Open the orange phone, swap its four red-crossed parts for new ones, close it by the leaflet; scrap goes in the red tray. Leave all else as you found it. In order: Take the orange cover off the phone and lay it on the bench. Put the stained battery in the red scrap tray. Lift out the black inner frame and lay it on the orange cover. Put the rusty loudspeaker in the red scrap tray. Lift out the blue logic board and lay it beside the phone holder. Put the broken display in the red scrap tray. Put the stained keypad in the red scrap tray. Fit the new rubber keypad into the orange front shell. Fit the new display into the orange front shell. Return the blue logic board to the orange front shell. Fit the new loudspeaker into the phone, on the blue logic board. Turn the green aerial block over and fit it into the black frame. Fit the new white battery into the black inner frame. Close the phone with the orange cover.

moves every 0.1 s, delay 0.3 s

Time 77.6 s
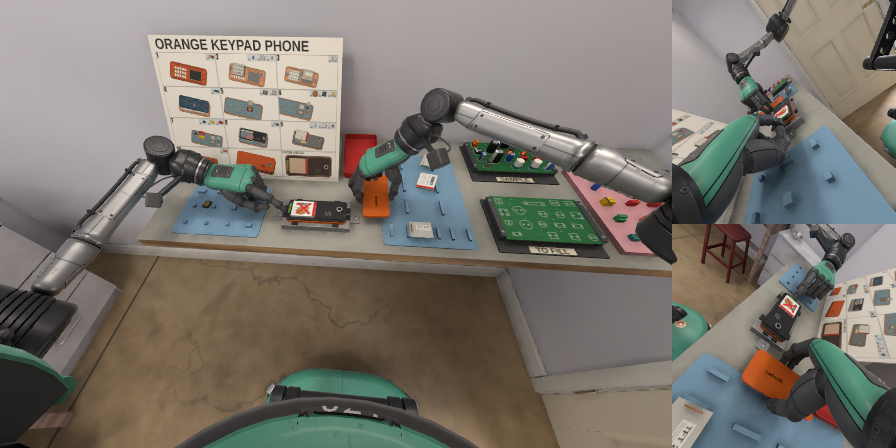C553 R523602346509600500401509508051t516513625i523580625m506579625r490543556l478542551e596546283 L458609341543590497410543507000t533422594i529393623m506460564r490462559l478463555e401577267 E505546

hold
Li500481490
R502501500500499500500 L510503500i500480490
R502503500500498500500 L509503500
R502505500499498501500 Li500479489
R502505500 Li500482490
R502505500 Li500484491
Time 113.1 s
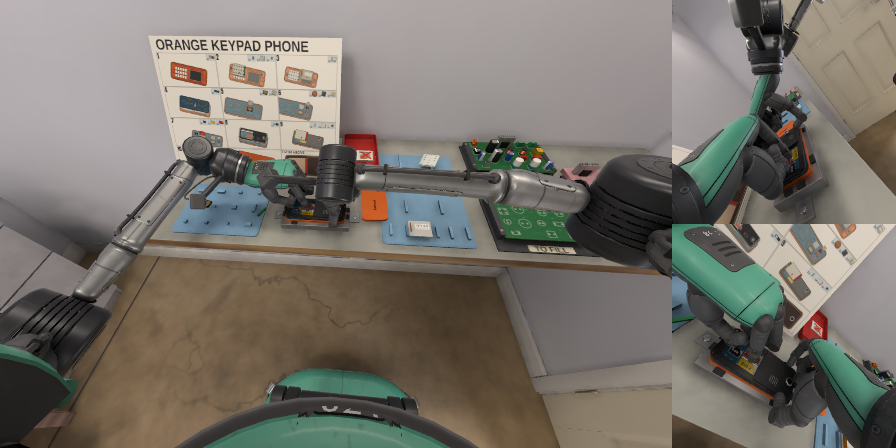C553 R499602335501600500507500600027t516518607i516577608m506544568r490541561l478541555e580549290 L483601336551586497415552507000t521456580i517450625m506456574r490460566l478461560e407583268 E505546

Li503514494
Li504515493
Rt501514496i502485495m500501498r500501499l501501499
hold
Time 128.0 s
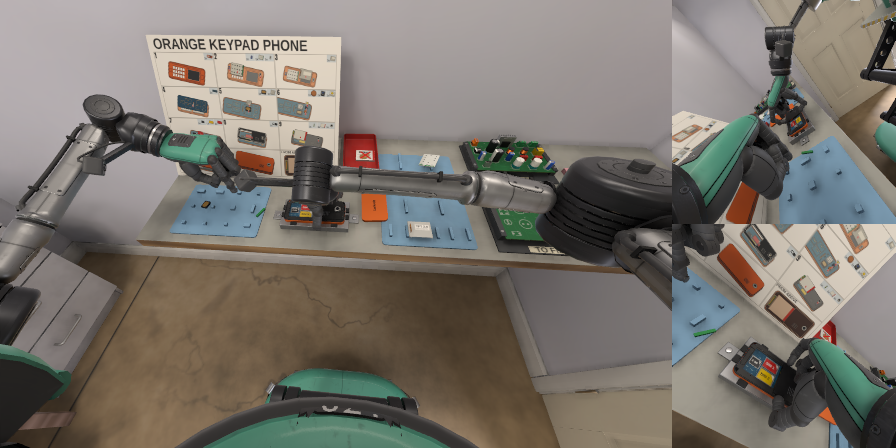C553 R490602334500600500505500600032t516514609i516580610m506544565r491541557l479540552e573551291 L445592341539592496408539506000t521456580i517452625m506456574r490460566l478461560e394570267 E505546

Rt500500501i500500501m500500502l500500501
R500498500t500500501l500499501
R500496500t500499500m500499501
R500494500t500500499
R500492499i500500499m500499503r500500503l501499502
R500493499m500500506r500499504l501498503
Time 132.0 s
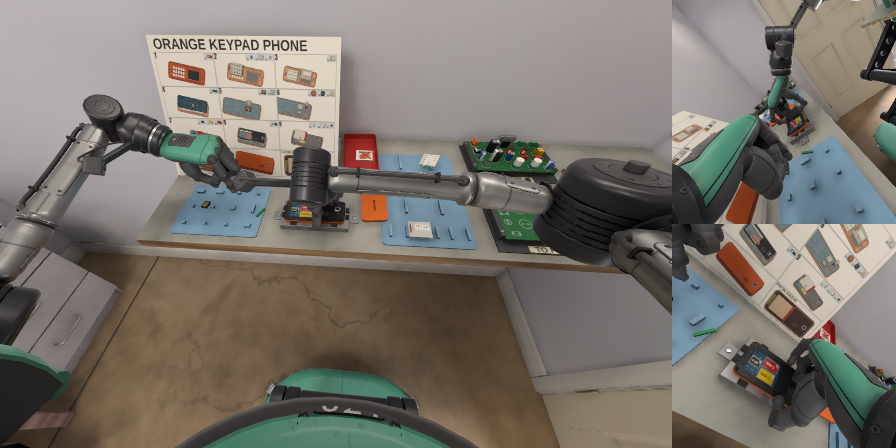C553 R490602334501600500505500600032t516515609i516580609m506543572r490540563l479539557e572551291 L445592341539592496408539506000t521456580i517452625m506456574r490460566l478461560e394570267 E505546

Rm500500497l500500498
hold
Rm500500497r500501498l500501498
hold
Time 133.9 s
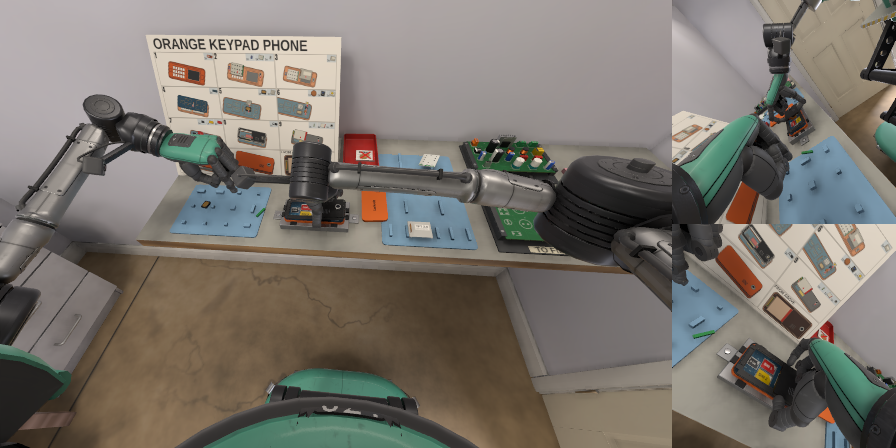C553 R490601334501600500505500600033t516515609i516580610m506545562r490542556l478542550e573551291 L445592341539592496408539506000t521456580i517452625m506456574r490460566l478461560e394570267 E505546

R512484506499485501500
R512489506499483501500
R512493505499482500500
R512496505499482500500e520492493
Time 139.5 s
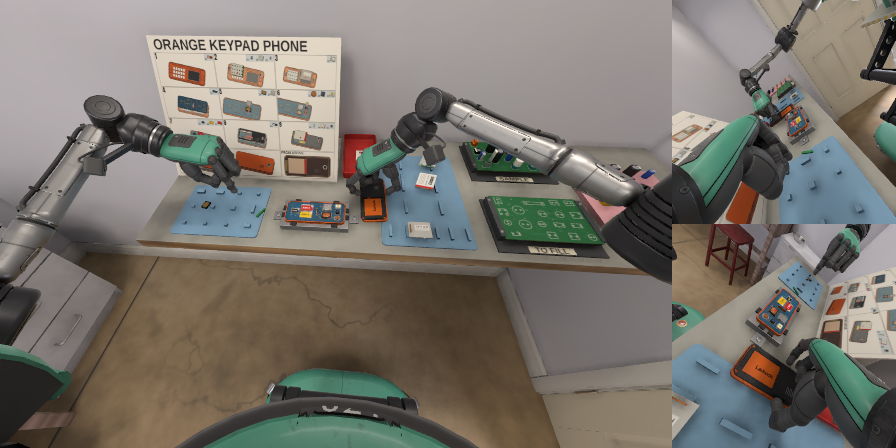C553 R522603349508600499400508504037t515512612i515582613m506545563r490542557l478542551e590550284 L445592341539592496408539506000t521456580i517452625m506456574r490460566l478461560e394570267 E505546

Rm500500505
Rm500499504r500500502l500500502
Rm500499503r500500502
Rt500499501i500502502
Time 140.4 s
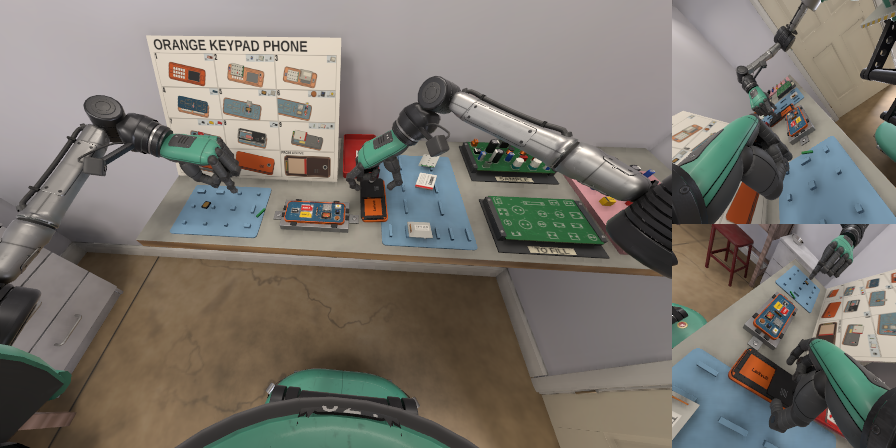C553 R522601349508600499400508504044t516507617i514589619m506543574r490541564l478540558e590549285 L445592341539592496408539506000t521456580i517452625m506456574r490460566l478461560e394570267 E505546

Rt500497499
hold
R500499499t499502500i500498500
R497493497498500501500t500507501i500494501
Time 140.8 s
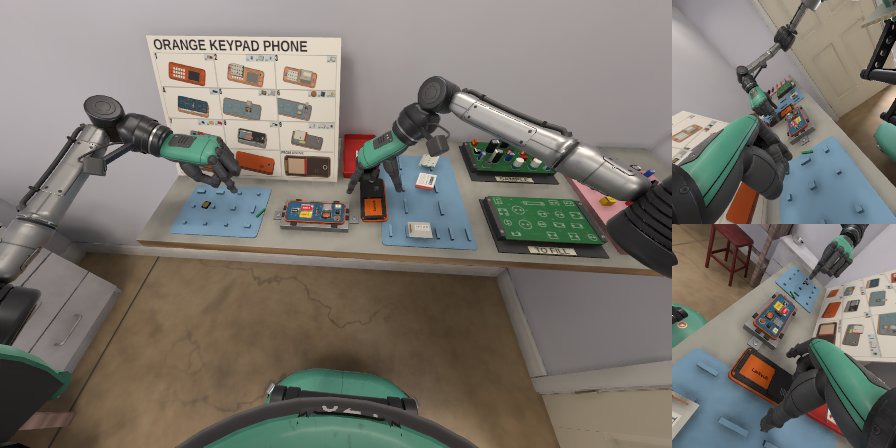C553 R522601349508600499400508504070t516489623i515605624m506543574r490540566l479540559e590549285 L445592341539592496408539506000t521456580i517452625m506456574r490460566l478461560e394570267 E505546

R492485495495501501500t500513501i500489501
R482486490491502502500t500515501i500491500
R472492484487502503500t500513500
R466497480484502504500t500512500i500493499
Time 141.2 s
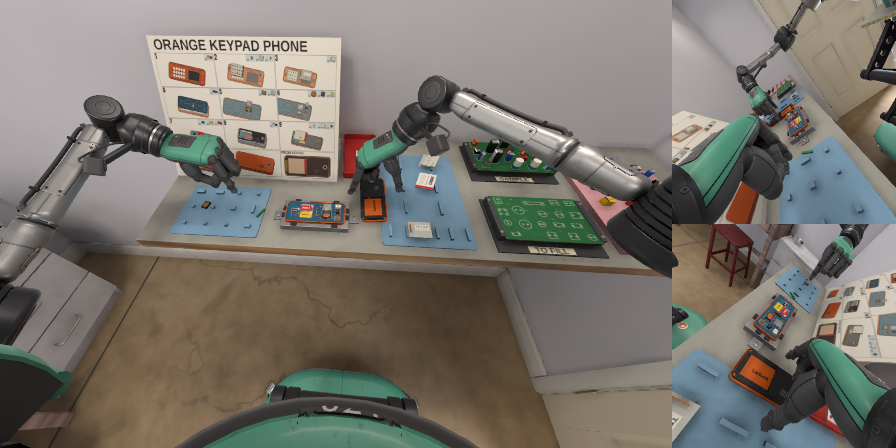C553 R520598348507600495400507505059t515496624i515596627m506543574r490540566l479540559e590548285 L445592341539592496408539506000t521456580i517452625m506456574r490460566l478461560e394570267 E505546

R464498478483503504500t500513500i500491499e480504508
R466499479484503504500t500512500i500490500e481504506
R470499482486503504500t500510500i500489500
R477499486490502503500t500509500i500488500
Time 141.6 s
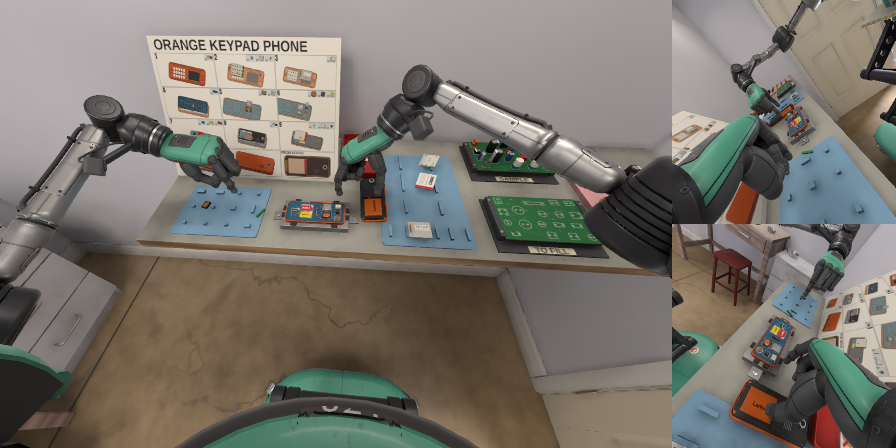C553 R508595341502597476400503507040t515510624i515587626m506543574r490540566l479540559e582550288 L445592341539592496408539506000t521456580i517452625m506456574r490460566l478461560e394570267 E505546

R485500491493501502500t500508500i500488500
R491500495t500509500i500487500
R496500498498501501500t500502500i500496500
Rt501507498i501492498m500500499r500500499l500500499
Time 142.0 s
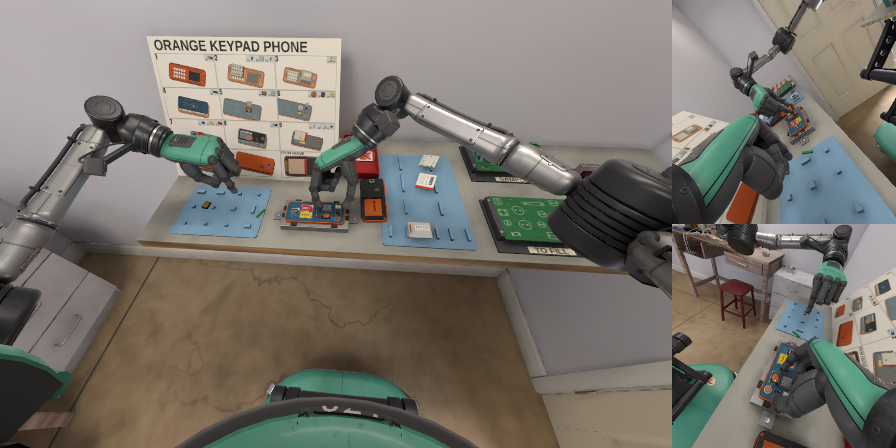C553 R496595333496591459400500510020t515523625i515572626m506543574r490540566l479540559e576552290 L445592341539592496408539506000t521456580i517452625m506456574r490460566l478461560e394570267 E505546

R500499499500500500500t500502500i500496500m499500500r500499500l500499500
Rt500503500r500499500
Rt499501501m500500501r500500501
Rt500503499i500495499r500501500
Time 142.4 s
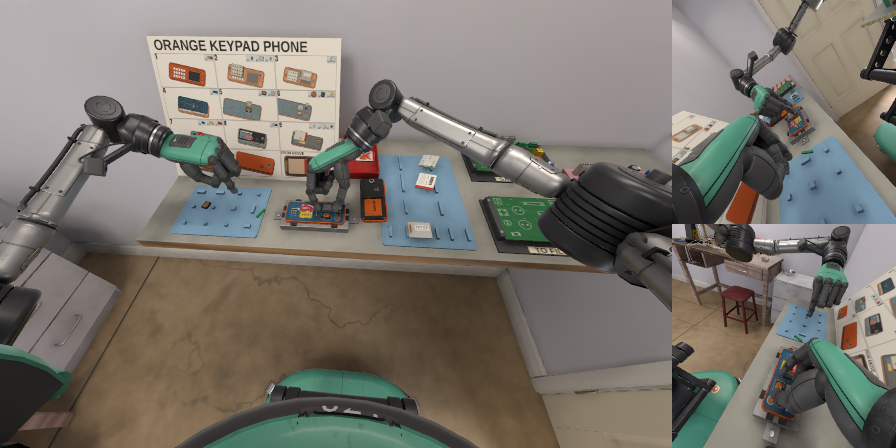C553 R495595332495590456401500510006t516531624i516561625m506543574r490540566l479539559e575552290 L445592341539592496408539506000t521456580i517452625m506456574r490460566l478461560e394570267 E505546

Rt500502500i500500499
Ri500501500
hold
R500500500
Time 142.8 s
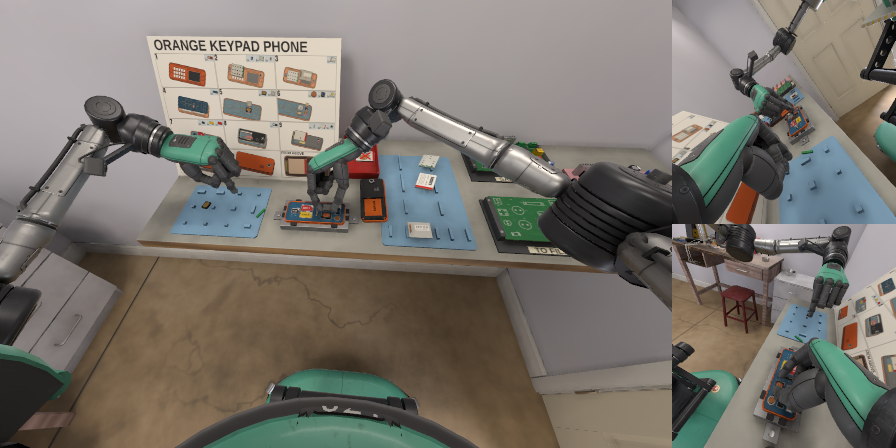C553 R495595332495590456401500510003t515533624i516558625m506543574r490540566l479539560e575552290 L445592341539592496408539506000t521456580i517452625m506456574r490460566l478461560e394570267 E505546

R500503500
R499506501
R499507501
R499507500
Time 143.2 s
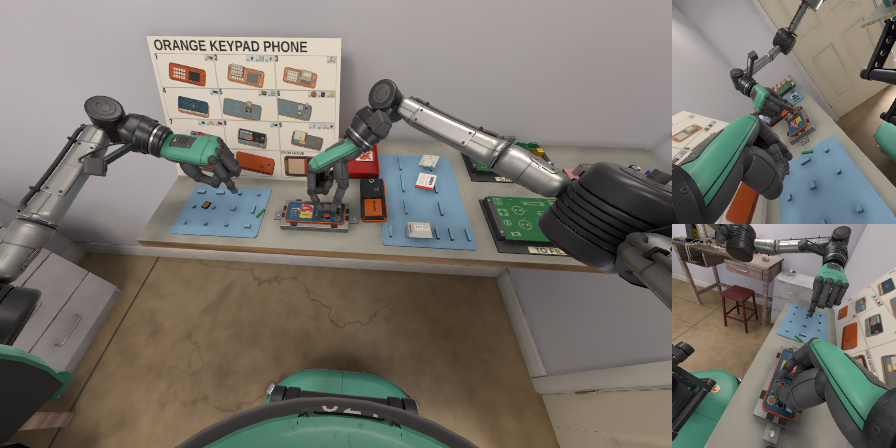C553 R495595332495590456401500510004t515533624i516560626m506544575r490540566l479539560e575553290 L445592341539592496408539506000t521456580i517452625m506456574r490460566l478461560e394570267 E505546

hold
hold
R500500500
hold
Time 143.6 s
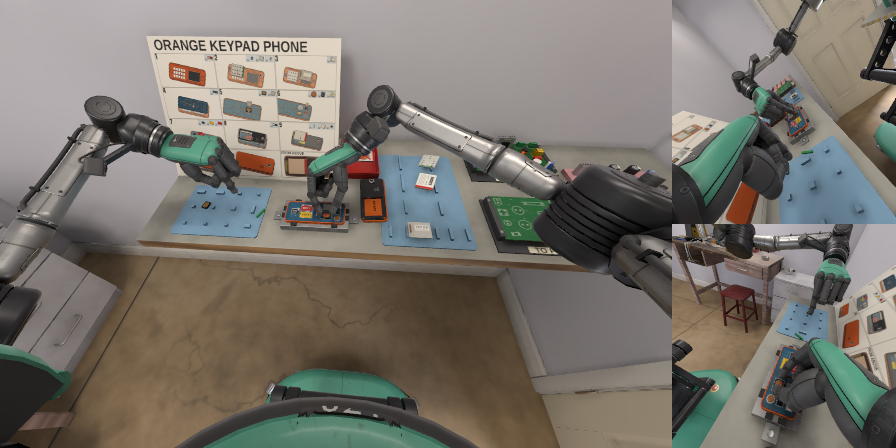C553 R494598332495590456401500510004t515533624i516560626m506544575r490540566l479539560e574554290 L445592341539592496408539506000t521456580i517452625m506456574r490460566l478461560e394570267 E505546

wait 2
R500501500
R500502500
R500502499
hold
R501501500t500501500i500498500
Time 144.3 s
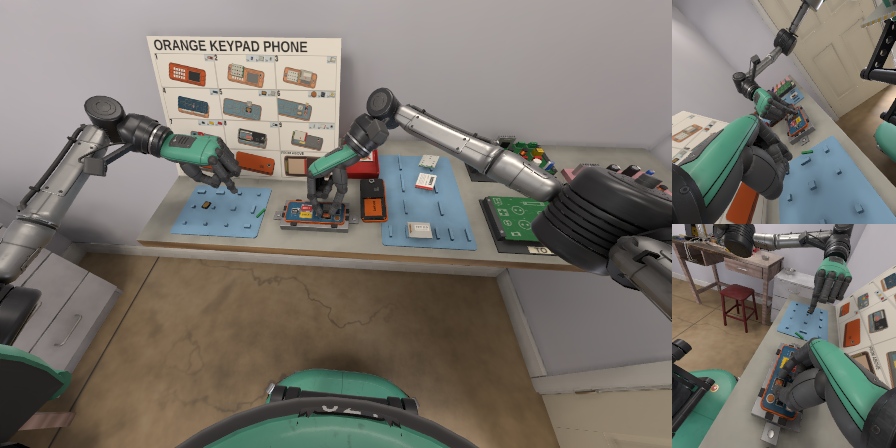C553 R494599332495590456401500510004t515533624i516560626m506544575r490540566l479539560e574554290 L445592341539592496408539506000t521456580i517452625m506456574r490460566l478461560e394570267 E505546

R500501500t500505500i501495500
hold
R500500500t500505500i501494500
R500501500t499505500i500494500
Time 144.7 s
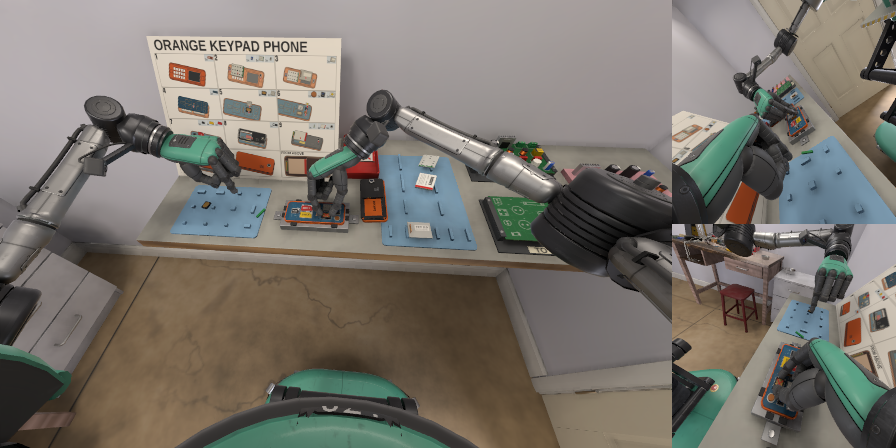C553 R494599332495590456401500510002t515534624i516559626m506543575r490540566l479539560e574554290 L445592341539592496408539506000t521456580i517452625m506456574r490460566l478461560e394570267 E505546

Rt499501500
Rt500505498i501495498m500500499r500500499l500501499
Rt500507497i501494497m500500497r500500497l501500497
Rl501500497
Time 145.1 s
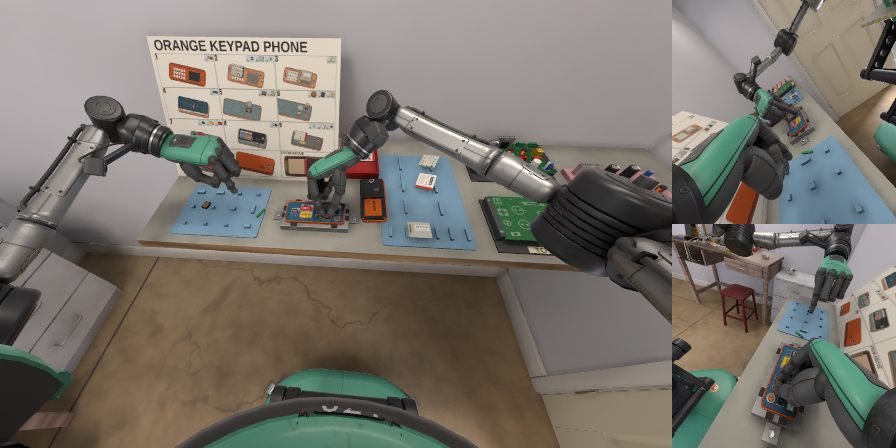C553 R494599332495590456401500510000t516537625i516554626m506543575r490540566l479539560e574554290 L445592341539592496408539506000t521456580i517452625m506456574r490460566l478461560e394570268 E505546

Rm500500497r500500497l501500497
Ri501494498m500500497r500500497l500500498
Rm500500497l500501498
Rm500500497r500500497l500501498
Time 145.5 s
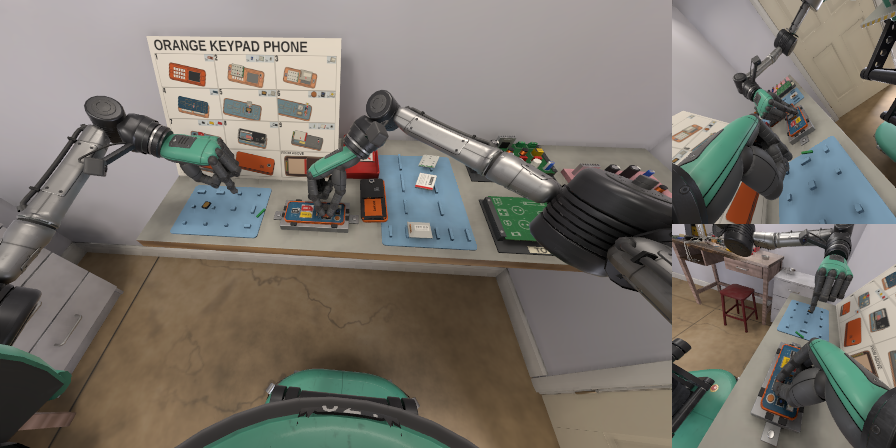C553 R494599332495590456401500510000t516537624i516554625m506544572r490540563l479539556e574554290 L445592341539592496408539506000t521456580i517452625m506456574r490460566l478461560e394570268 E505546

hold
R501502500m500500497r500501498l500501498
hold
hold
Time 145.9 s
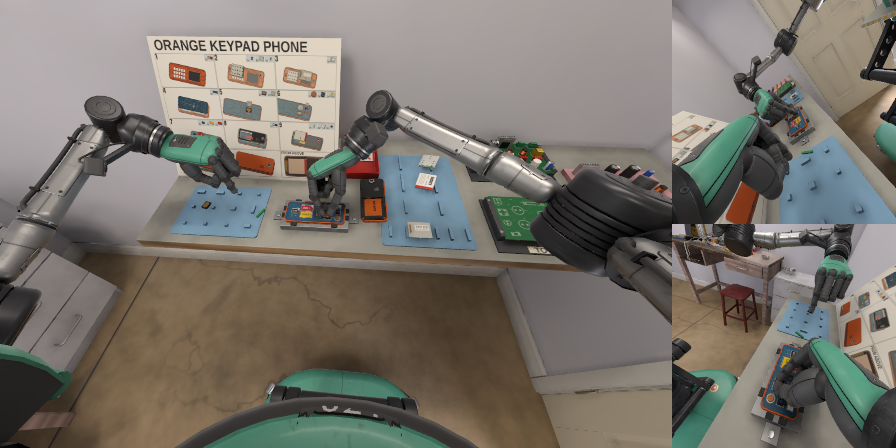C553 R494599332495590456401500510000t516537624i516554626m506544568r490540560l479540554e574554290 L445592341539592496408539506000t521456580i517452625m506456574r490460566l478461560e394570267 E505546

hold
hold
Rt500505498i501495498r500501500
Rl500500501
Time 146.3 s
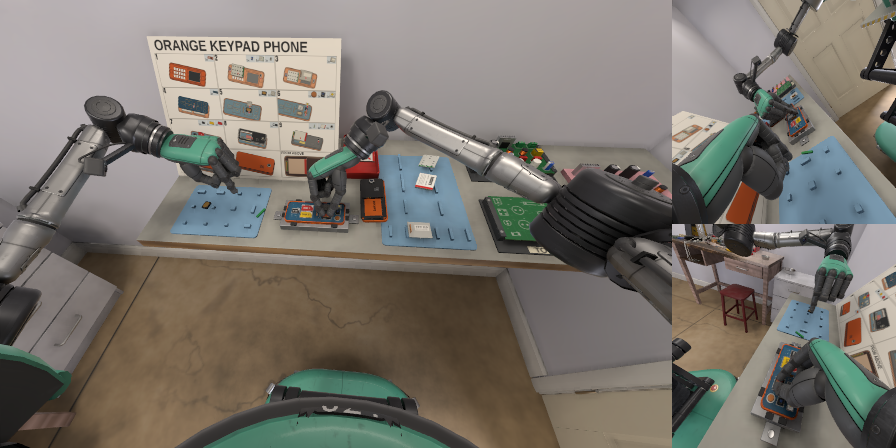C553 R494600332495590456401500510000t516538624i516554626m506544566r490541559l478541553e574554290 L445592341539592496408539506000t521456580i517452625m506456574r490460566l478461560e394570268 E505546

R500501500m500500501
R500499499r500500501
R500497499t499505499i500496499
R500496500t500504499m500500501l501500501
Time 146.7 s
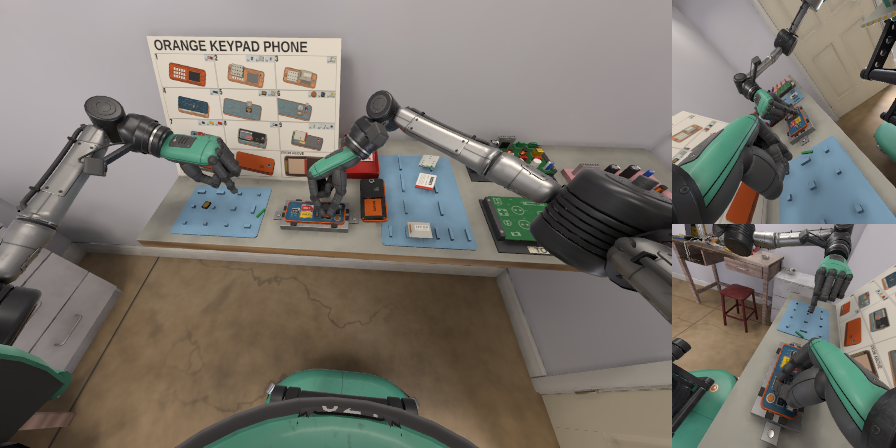C553 R494600333495590456401500510000t516537624i517554625m506544566r490542559l478541553e574554290 L445592341539592496408539506000t521456580i517452625m506456574r490460566l478461560e394570267 E505546

R500495500
hold
Rr500500501
hold
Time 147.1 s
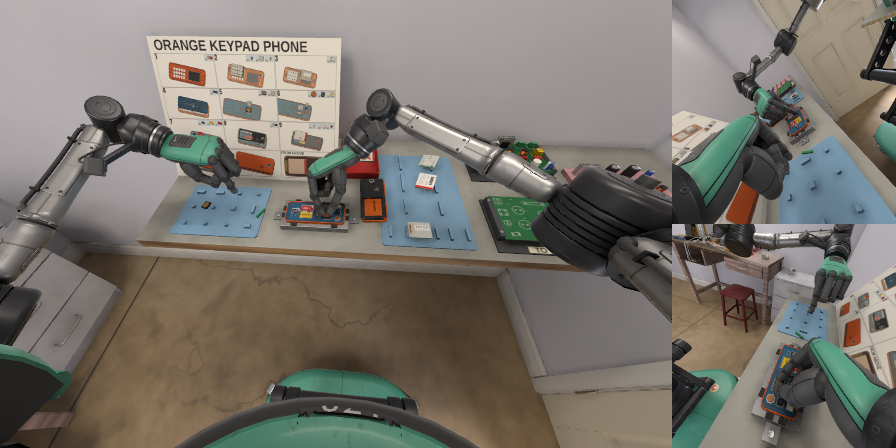C553 R494598332495590457401500510000t515538624i516555626m506544567r490542560l479541554e574554290 L445592341539592496408539506000t521456580i517452625m506456574r490460566l478461560e394570267 E505546

hold
R504491504500503500500
R508484508500507500500
R511486511500511500500
R514493514500515500500
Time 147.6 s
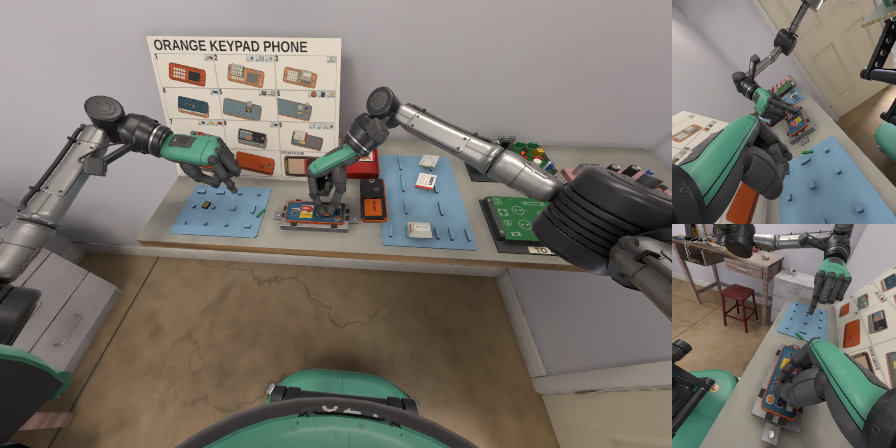C553 R495596334494590457401500514000t515537624i516555626m506544567r490542560l479541554e575553290 L445592341539592496408539506000t521456580i517452625m506456574r490460566l478461560e394570267 E505546

R516496517500517500500
R518498519500517500500
R518498519500518500500
R519499519500518500500
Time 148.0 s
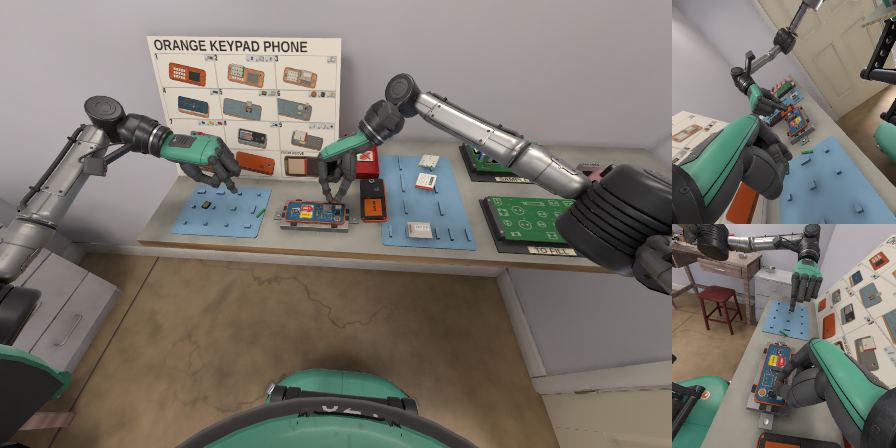C553 R500593339486590459405500532000t515537624i516555626m506544567r490542560l479541554e582552288 L445592341539592496408539506000t521456580i517452625m506456574r490460566l478461560e394570267 E505546

R518499519500518500500e516495494
R517499519501518500500
R514498520501518500500
R512498521500518500500
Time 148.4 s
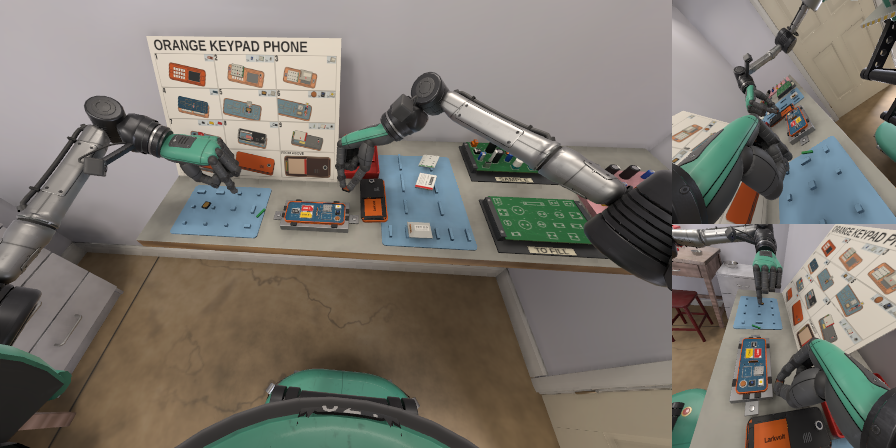C553 R508592348475590464417500556000t515537624i516555626m506544567r490542560l479541554e589551285 L445592341539592496408539506000t521456580i517452625m506456574r490460566l478461560e394570267 E505546

R508499522500518500500
R505500523500518500500
R501500524500518499500
R499500524501518499500
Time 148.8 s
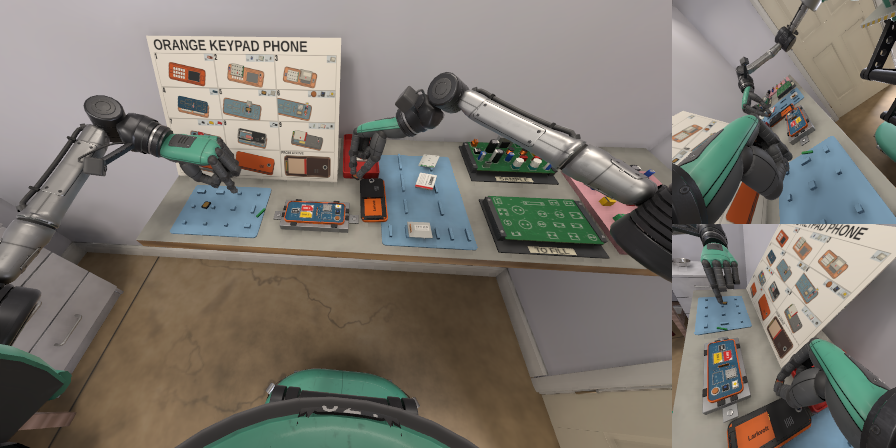C553 R513591359465590473438500578000t515537624i516555626m506544567r490542560l479541554e592550283 L445592341539592496408539506000t521456580i517452625m506456574r490460566l478461560e394570267 E505546

R498500524501518500500
R498500525500518500500
R497500525500518500500e489491508
R498502525501518499500
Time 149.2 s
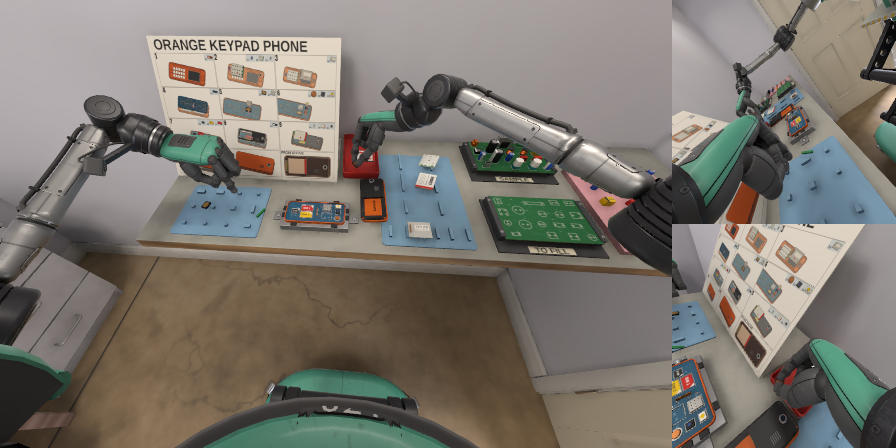C553 R513592368460590482458500591000t515537624i516555626m506544567r490542560l479541554e590548285 L445592341539592496408539506000t521456580i517452625m506456574r490460566l478461560e394570267 E505546

R498503524501518499500
R497504523500518500500
R498509521500516500500
R498515518501514499500
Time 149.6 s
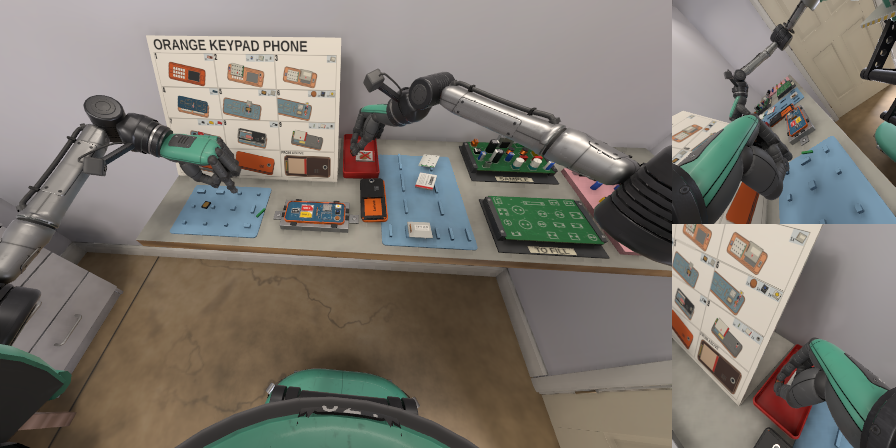C553 R511593381457590494487500599000t515537624i516555626m506544567r490542560l479541554e584545289 L445592341539592496408539506000t521456580i517452625m506456574r490460566l478461560e394570267 E505546

R498518512501510499500
R499516507500506500500
R500510503500503500500
hold
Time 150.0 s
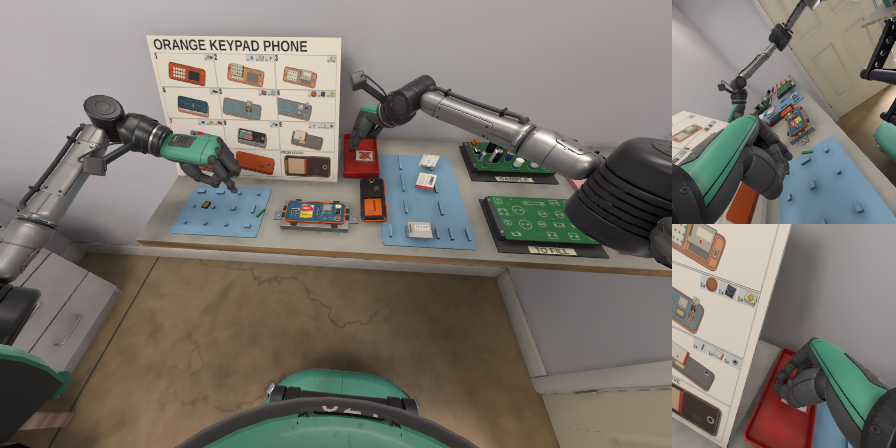C553 R511599388456590502504500600000t515537624i516555626m506544567r490542560l479541554e577546291 L445592341539592496408539506000t521456580i517452625m506456574r490460566l478461560e394570267 E505546

hold
hold
R500501500
R500503499
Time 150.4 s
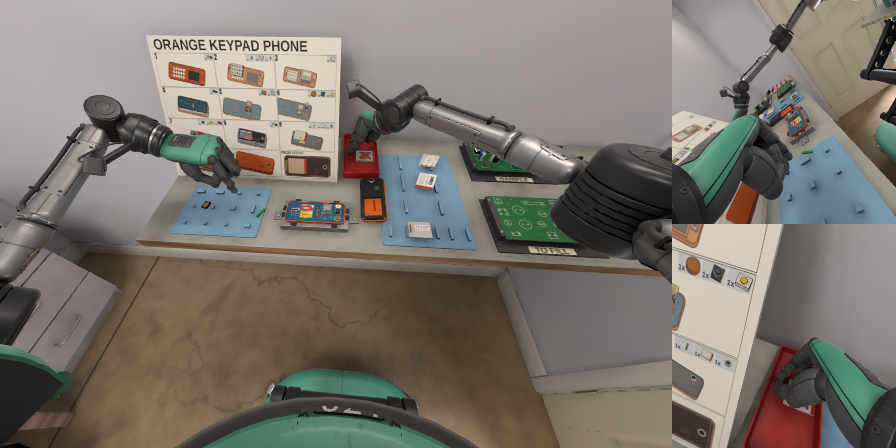C553 R511600388456590503506500600000t515537624i516555626m506544567r490542560l479541554e576547291 L445592341539592496408539506000t521456580i517452625m506456574r490460566l478461560e394570267 E505546

R500505499
R500505500
R499505500
R499505500
R500505500
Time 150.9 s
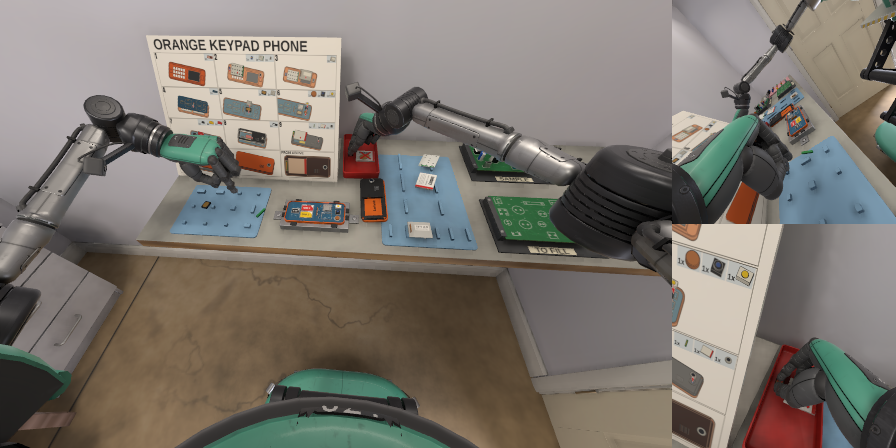C553 R511602388457590503506500600000t515537624i516555626m506544567r490542560l479541554e576548291 L445592341539592496408539506000t521456580i517452625m506456574r490460566l478461560e394570267 E505546

R501504499
R500500499
R500499500
hold
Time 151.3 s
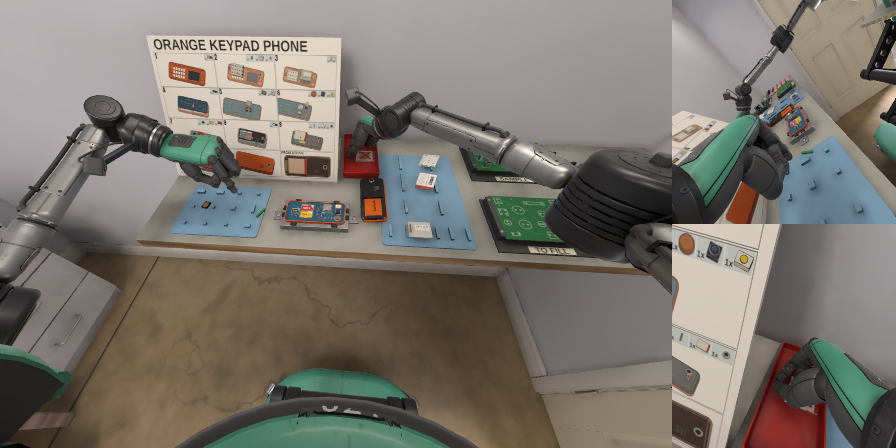C553 R510604389456590503506500600000t515537624i516555626m506544567r490542560l479541554e575549291 L445592341539592496408539506000t521456580i517452625m506456574r490460566l478461560e394570268 E505546

hold
hold
hold
R500500499
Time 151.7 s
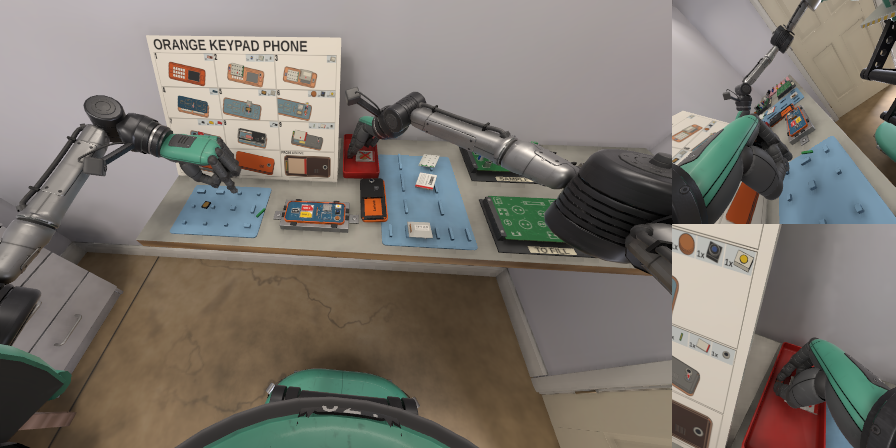C553 R510604388456590503506500600000t515537624i516554626m506544567r490542560l479541554e575549291 L445592341539592496408539506000t521456580i517452625m506456574r490460566l478461560e394570267 E505546

R500502499500501499500
R501503500
R500500500500500500500
hold
